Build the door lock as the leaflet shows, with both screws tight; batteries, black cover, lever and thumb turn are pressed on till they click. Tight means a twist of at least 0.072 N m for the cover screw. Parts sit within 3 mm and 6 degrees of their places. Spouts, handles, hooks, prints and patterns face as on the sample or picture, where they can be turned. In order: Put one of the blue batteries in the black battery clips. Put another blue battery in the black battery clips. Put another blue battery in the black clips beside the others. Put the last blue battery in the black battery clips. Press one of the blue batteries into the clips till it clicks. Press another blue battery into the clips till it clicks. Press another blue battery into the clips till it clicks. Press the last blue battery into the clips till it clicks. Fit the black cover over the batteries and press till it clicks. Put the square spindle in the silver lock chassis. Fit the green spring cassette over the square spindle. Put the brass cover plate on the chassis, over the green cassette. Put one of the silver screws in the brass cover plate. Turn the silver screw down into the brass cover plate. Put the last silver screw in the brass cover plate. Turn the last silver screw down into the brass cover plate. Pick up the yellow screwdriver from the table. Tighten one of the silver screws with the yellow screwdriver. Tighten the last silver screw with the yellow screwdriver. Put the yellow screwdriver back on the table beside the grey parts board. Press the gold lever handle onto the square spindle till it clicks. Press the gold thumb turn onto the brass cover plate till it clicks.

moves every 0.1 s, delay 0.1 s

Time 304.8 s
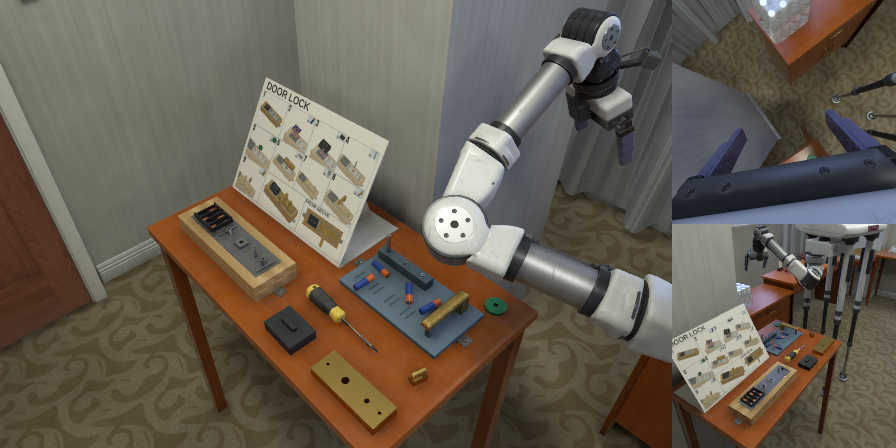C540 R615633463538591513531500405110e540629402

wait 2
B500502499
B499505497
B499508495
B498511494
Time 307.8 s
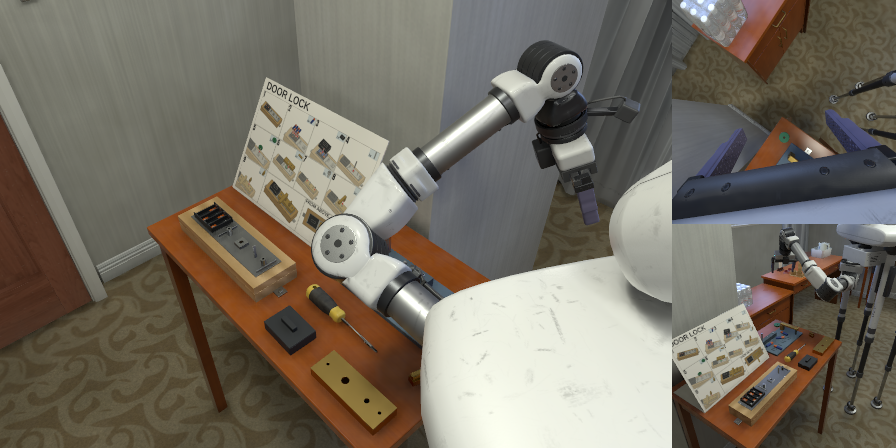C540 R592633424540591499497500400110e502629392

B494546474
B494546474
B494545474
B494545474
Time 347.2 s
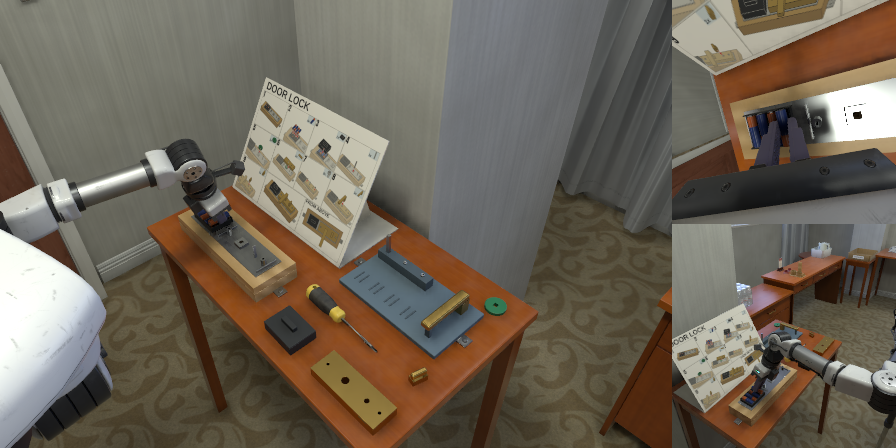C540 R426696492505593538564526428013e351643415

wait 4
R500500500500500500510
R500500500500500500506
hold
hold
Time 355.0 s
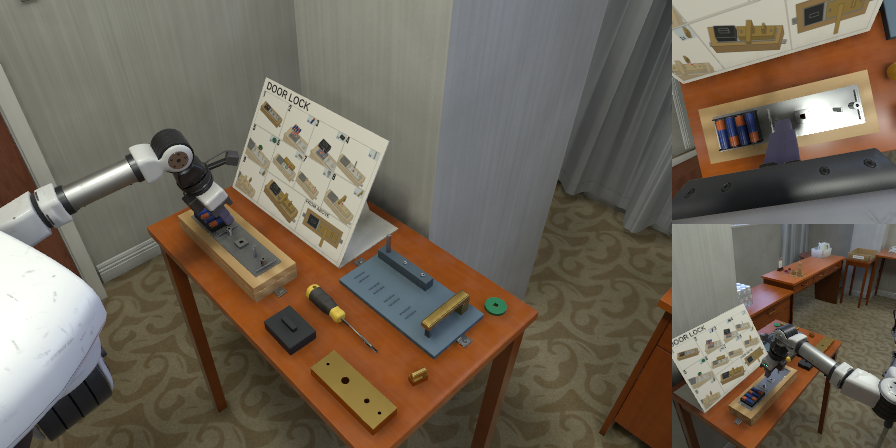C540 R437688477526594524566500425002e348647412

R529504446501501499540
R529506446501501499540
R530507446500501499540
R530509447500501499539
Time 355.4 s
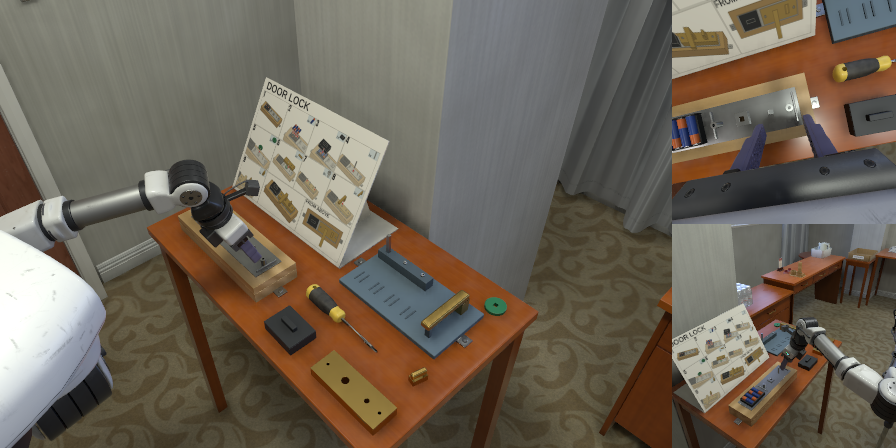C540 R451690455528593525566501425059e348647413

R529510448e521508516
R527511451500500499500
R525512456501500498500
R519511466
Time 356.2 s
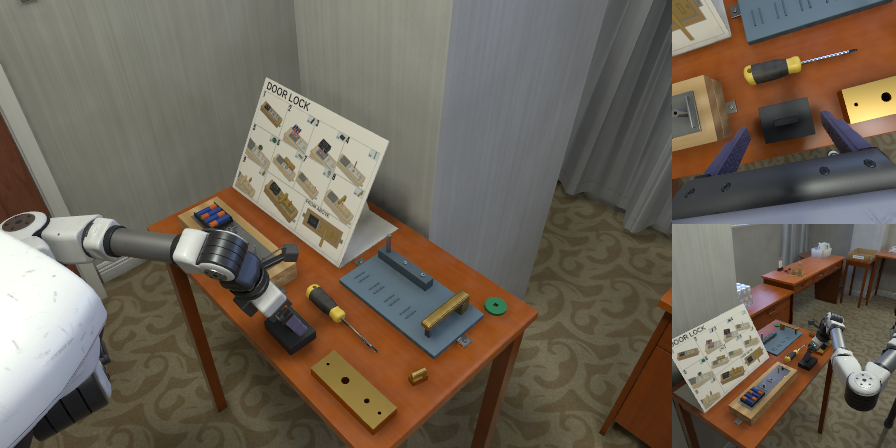C540 R471697422531591527565500424098e364652424

hold
R502509502
R504518504
R503523503
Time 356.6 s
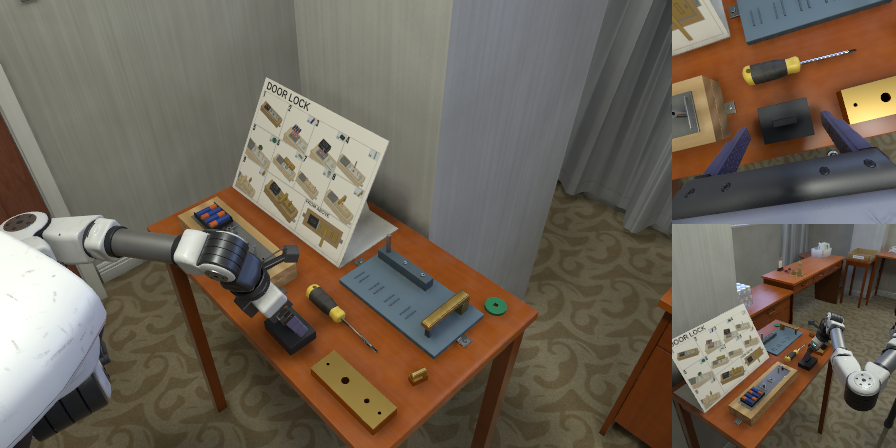C540 R471699422531591526565500424098e364652424

R502523502
R501518501
R500513500
R500507500
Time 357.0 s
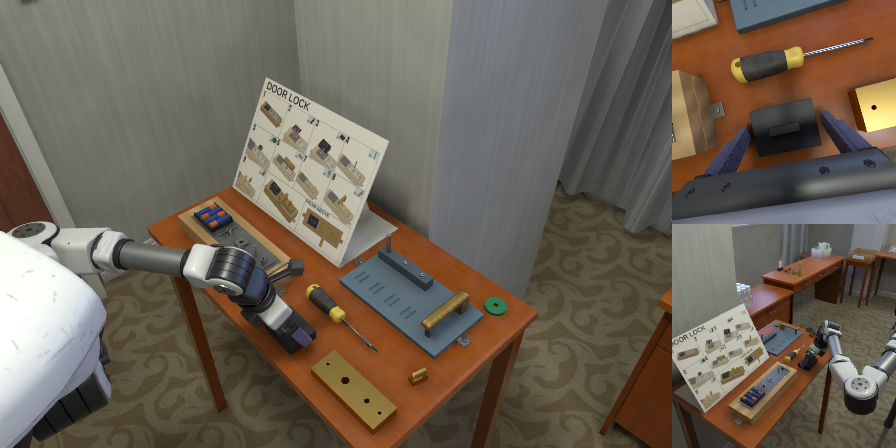C540 R472708423531591526565500424098e365657423

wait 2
R500500500500500500460
R500500500500500500460
R500500500500500500460
hold
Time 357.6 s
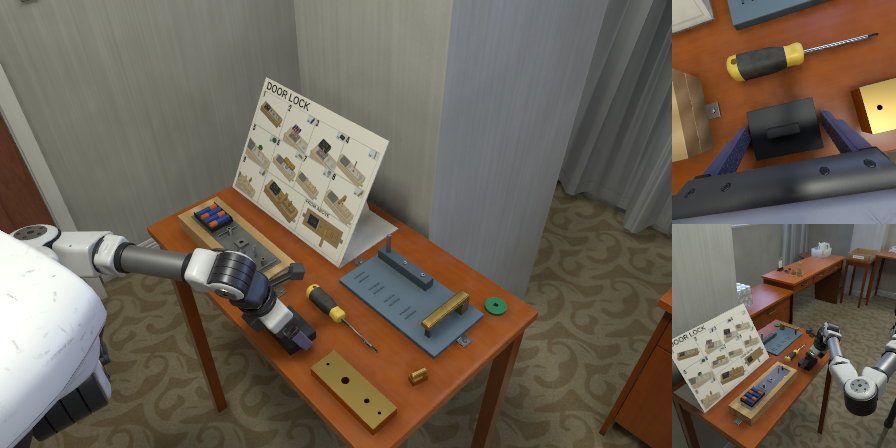C540 R472710423531591526565500424098e364658423

R500500500500500500460
R500500500500500500490
R500500500500500500490
R500500500500500500490
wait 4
R498491503
R495480507
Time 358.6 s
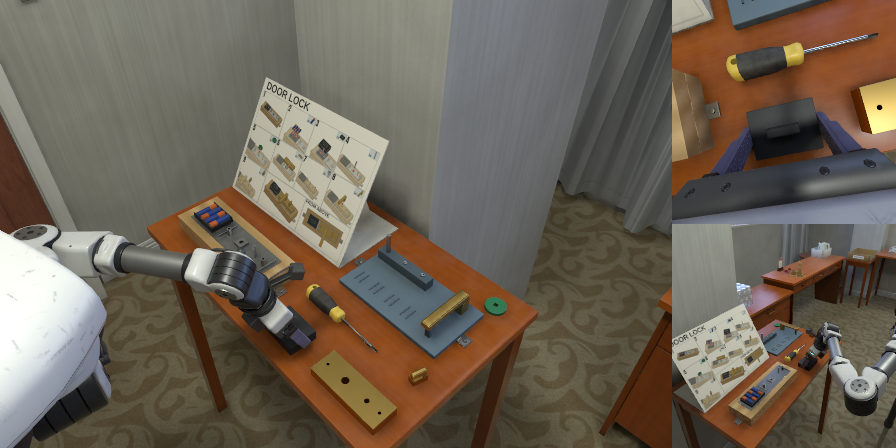C540 R472710423531591526565500424085e364658423

R489470517
R483465528
R477464538500499500500
R474467543
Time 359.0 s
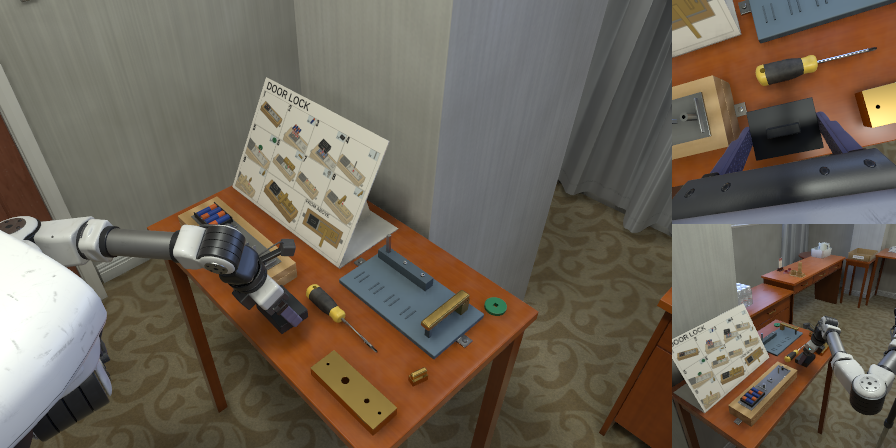C540 R467698430531591526565500424085e359651421

R471472547
R470476549
R469480551500499500500
R468484552
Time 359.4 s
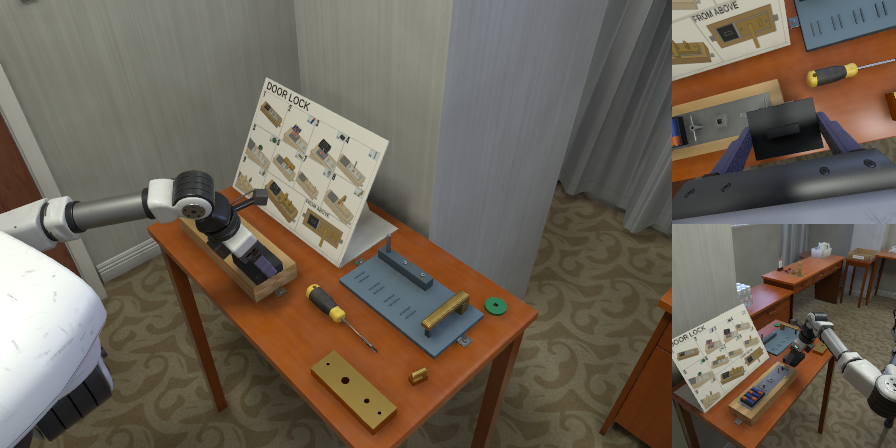C540 R454685450531591526565500424085e349645413

R468490553e494502494
R468495554501499500500
R467502554
R467507552
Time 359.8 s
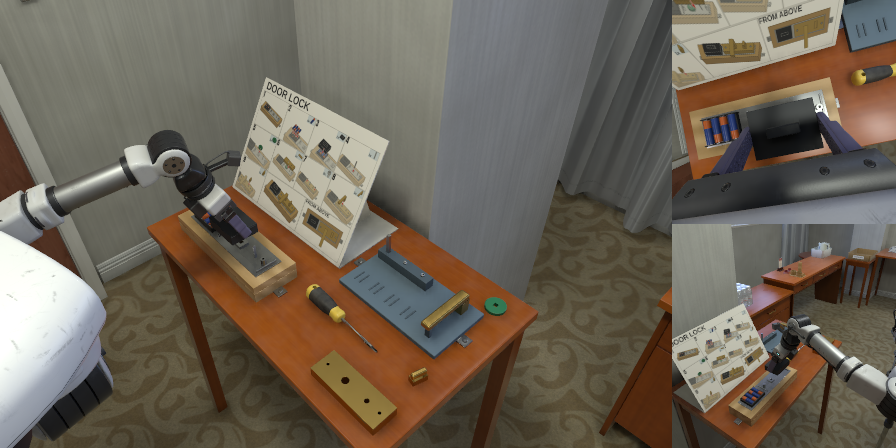C540 R439681472531592526566499425085e345645410

R470514548
R475520542501499500500
R481520531
R488516520
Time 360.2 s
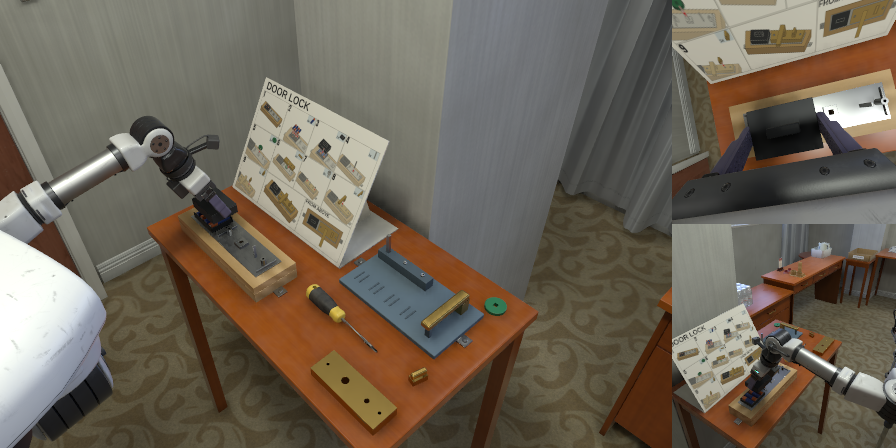C540 R425686492531592526566499425085e347648411

R495509510
hold
hold
hold
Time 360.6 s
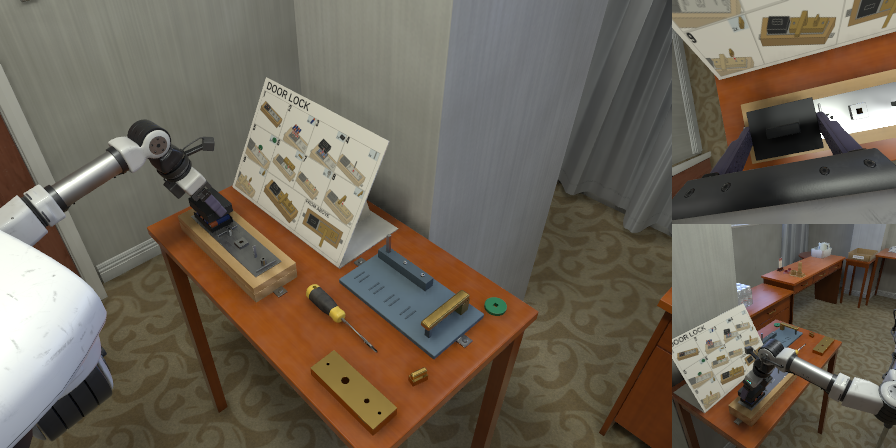C540 R422691498530591527567500425085e348650412

hold
hold
R500506499499500501500
R500511499
R500512500499500501500
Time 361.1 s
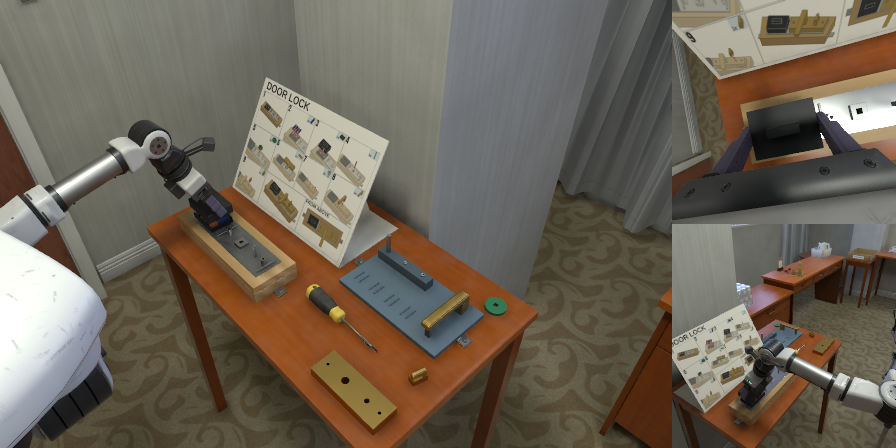C540 R422692497530592526567500425085e348650412

R499510500
hold
R500502500
hold
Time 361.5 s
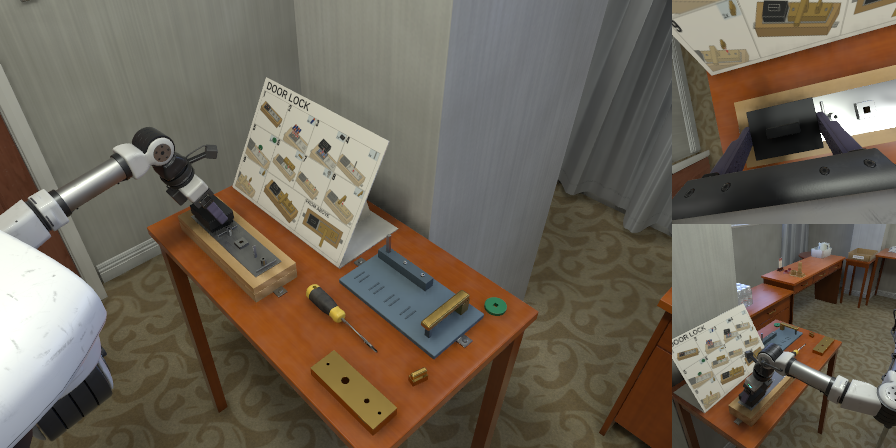C540 R422696497529592526567500425085e348651412

hold
R500505500
R500509500
R500510501
R501509501
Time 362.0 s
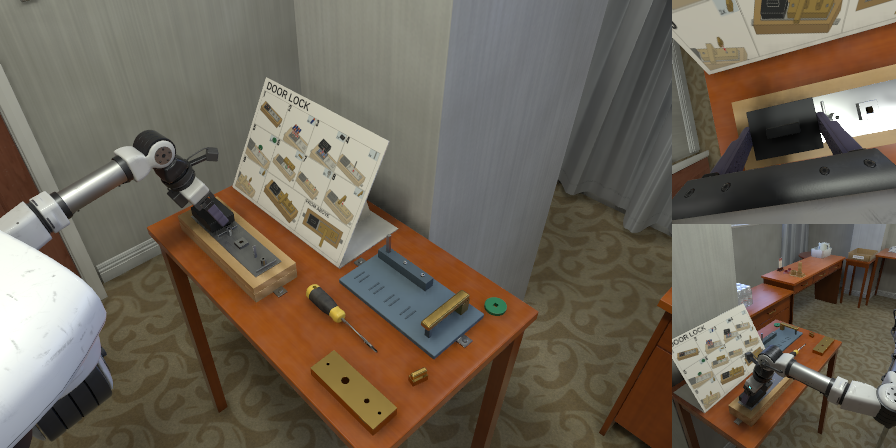C540 R422698497529592525567500425085e348652412

R501510501
R501513502
R501514502
R501513501
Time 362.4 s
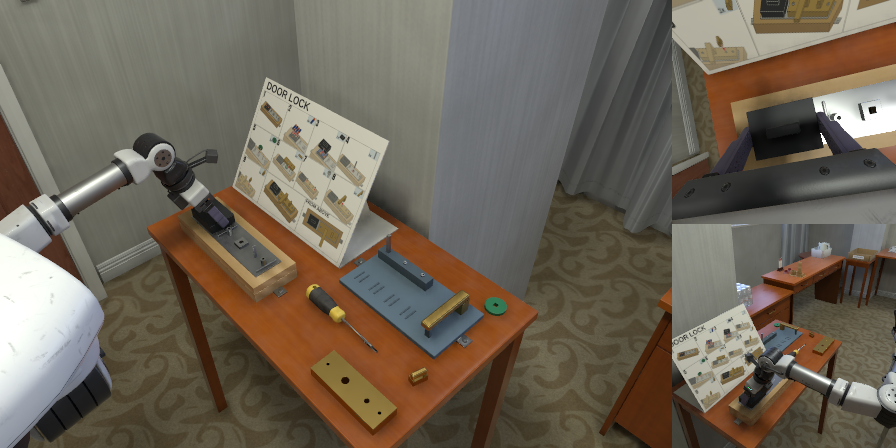C540 R422699498530592526566500425085e348653412

R501510501
R500507500
R500503500
R500501500
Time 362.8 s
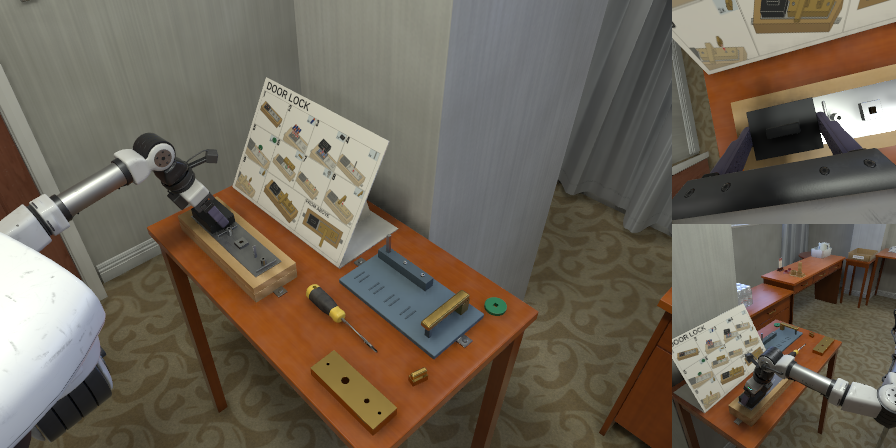C540 R422698498530592526567500425085e348653411

R500500500
hold
hold
R499499500
hold
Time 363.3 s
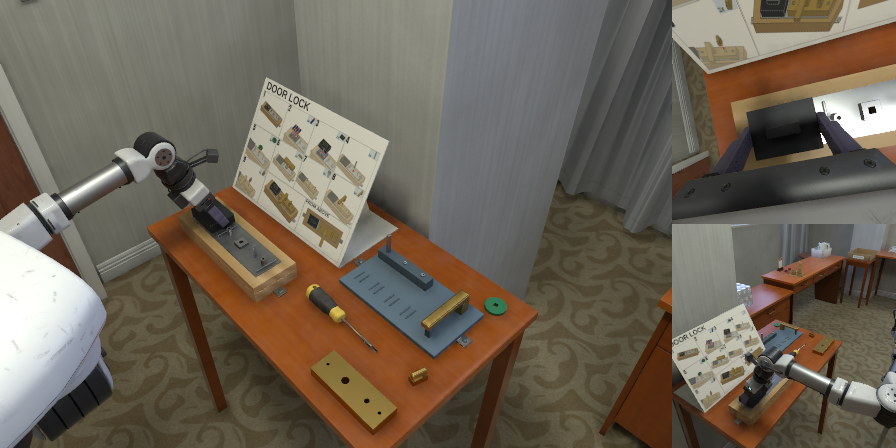C540 R422698497529592526567500425085e348653412

R500499500
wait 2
R500498500
R500496500
hold
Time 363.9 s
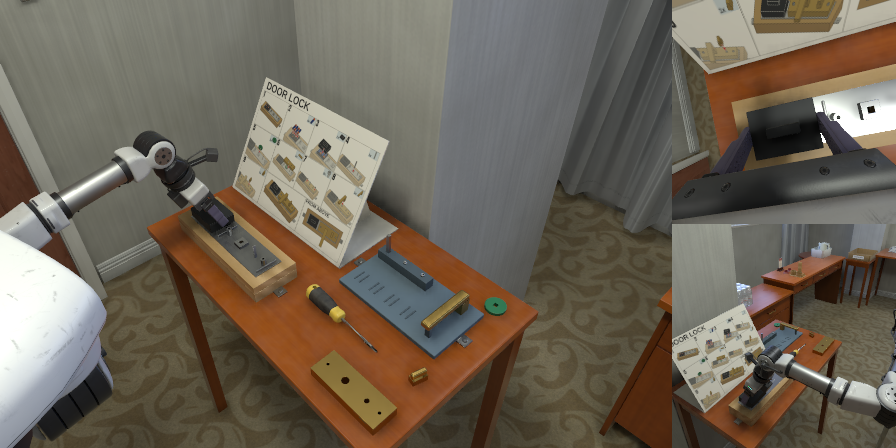C540 R422698497529592526567500425085e348652412

hold
hold
R500504500
R500508500
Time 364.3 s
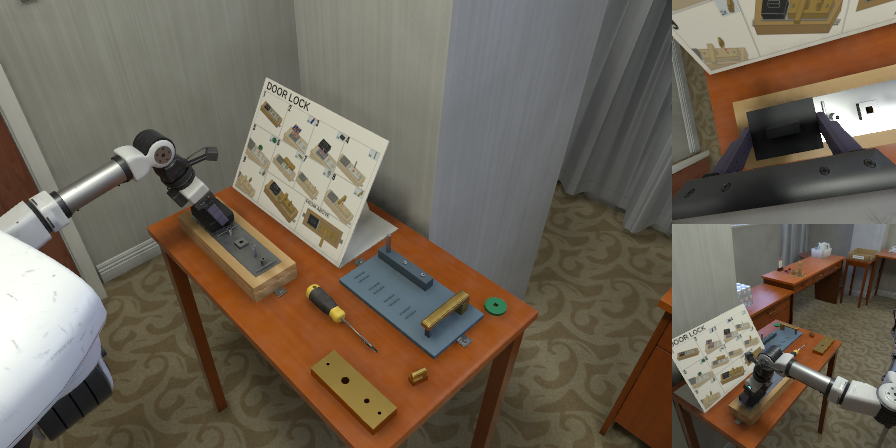C540 R422697497529592526567500425085e348652412

R501509501
R501509501
R501512501
R502515502
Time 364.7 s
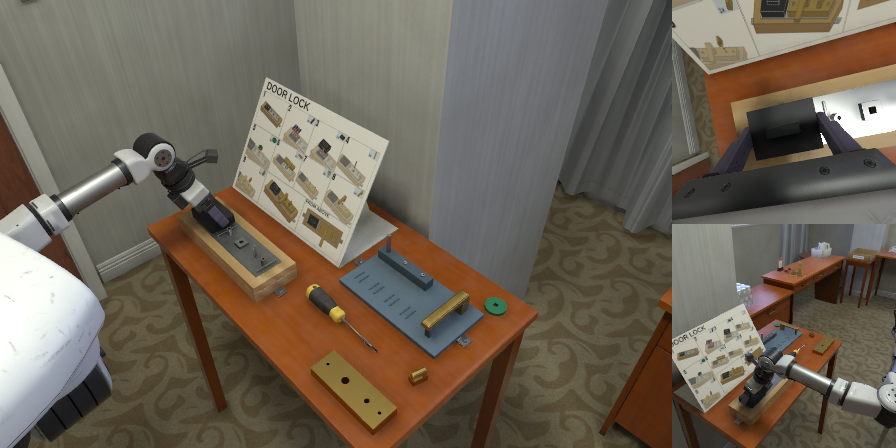C540 R422699498530592526567500425085e348653412

R502516502
R502515502
R501511502
R501507501
